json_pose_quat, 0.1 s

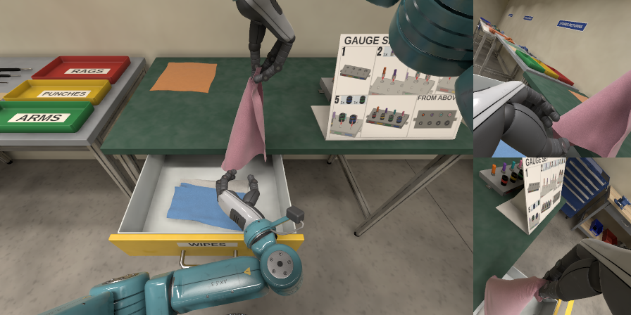R 557 -44 1118, 1 20 -98, -5 -98 -20, 0, tips 16 41 126, 22 52 126, 5 45 125. L 459 -12 903, 95 -18 -25, -21 -98 -7, 28, tips 16 -26 124, 21 -69 125, 4 -70 125. Base. Head 0 49. Camera 166 0 1311, 66 0 -75, 0 -100 0
{"right": {"position": [0.557, -0.044, 1.118], "rotation": [0.100, -0.995, 0.025, -0.004], "gripper": 0.000, "thumb": [0.016, 0.041, 0.126], "index": [0.022, 0.052, 0.126], "middle": [0.005, 0.045, 0.125]}, "left": {"position": [0.459, -0.012, 0.903], "rotation": [0.035, 0.783, -0.105, 0.612], "gripper": 0.028, "thumb": [0.016, -0.026, 0.124], "index": [0.021, -0.069, 0.125], "middle": [0.004, -0.070, 0.125]}, "base": [0.000, 0.000, 0.000], "head": [0.000, 0.850]}

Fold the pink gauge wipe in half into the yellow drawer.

{"right": {"position": [0.557, -0.032, 1.118], "rotation": [0.109, -0.993, 0.046, -0.006], "thumb": [0.019, 0.075, 0.110], "index": [0.018, 0.028, 0.115], "middle": [0.005, 0.037, 0.120]}, "left": {"position": [0.460, -0.020, 0.904], "rotation": [0.038, 0.782, -0.108, 0.612], "gripper": 0.029, "thumb": [0.016, -0.024, 0.124]}}
